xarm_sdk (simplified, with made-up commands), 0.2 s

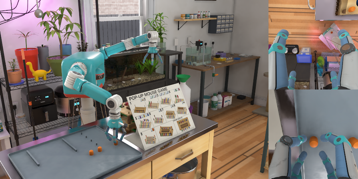R 363 -706 955, 0 0 -100, -100 -4 0, 43, tips 0 -28 123, 30 0 123, 0 29 123, -30 0 123. L 541 94 1226, 0 0 -100, 0 -100 0, 126, tips 0 73 123, 73 0 123, 0 -73 123, -73 0 123. Base. Camera 601 -1956 1625, -10 95 -29, 100 10 -2
right.set_servo_cartesian([363.3, -705.6, 955.4, 179.8, -0.1, -87.9])
right.set_gripper_position(292)
right.move_thumb(0.0, -27.8, 123.4)
right.move_index(29.5, 0.0, 122.9)
right.move_middle(0.0, 28.9, 123.2)
right.move_ring(-29.8, 0.0, 122.8)
left.set_servo_cartesian([541.5, 93.5, 1226.3, -179.9, 0.1, -0.2])
left.set_gripper_position(850)
left.move_thumb(0.0, 72.7, 123.1)
left.move_index(72.8, 0.0, 123.1)
left.move_middle(0.0, -72.7, 123.1)
left.move_ring(-72.8, 0.0, 123.1)
base.move(0.0, 0.0, 0.0)

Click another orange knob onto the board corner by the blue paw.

right.set_servo_cartesian([362.7, -705.6, 947.2, 179.8, -0.1, -88.0])
right.set_gripper_position(225)
right.move_thumb(0.0, -21.8, 123.4)
right.move_index(25.5, 0.0, 122.9)
right.move_middle(0.0, 23.8, 123.2)
right.move_ring(-25.7, 0.0, 122.8)
left.set_servo_cartesian([541.4, 93.6, 1226.3, -179.9, 0.1, -0.2])
base.move(0.0, -0.1, 0.0)
